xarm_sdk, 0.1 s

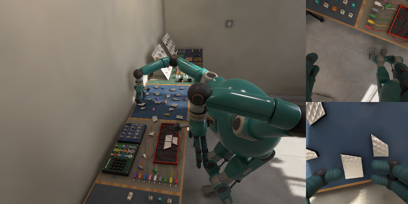R 567 -393 39, -1 2 -100, 47 88 1, 42, tips 0 -31 130, 12 29 131, -12 29 131. L 368 378 266, 0 0 -100, 0 -100 0, 126, tips 0 75 145, 12 -74 147, -12 -74 147. Base. Camera 535 865 786, -4 -85 -52, -99 9 -8
right.set_servo_cartesian([567.0, -393.2, 39.3, 179.3, -0.9, 152.1])
right.set_gripper_position(285)
right.move_thumb(0.0, -30.6, 129.5)
right.move_index(11.5, 29.1, 130.6)
right.move_middle(-11.5, 28.7, 130.6)
left.set_servo_cartesian([368.3, 377.8, 265.9, 180.0, 0.0, 0.0])
left.set_gripper_position(850)
left.move_thumb(0.0, 75.1, 145.4)
left.move_index(11.5, -74.1, 146.5)
left.move_middle(-11.5, -74.1, 146.5)
base.move(0.0, 0.0, 0.0)

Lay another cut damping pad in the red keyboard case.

right.set_servo_cartesian([571.8, -405.3, 28.7, 179.5, -0.4, 155.5])
right.set_gripper_position(286)
right.move_thumb(0.0, -30.6, 129.6)
right.move_index(11.5, 29.2, 130.5)
right.move_middle(-11.5, 28.8, 130.5)
left.set_servo_cartesian([368.2, 378.0, 265.7, 180.0, 0.0, 0.0])
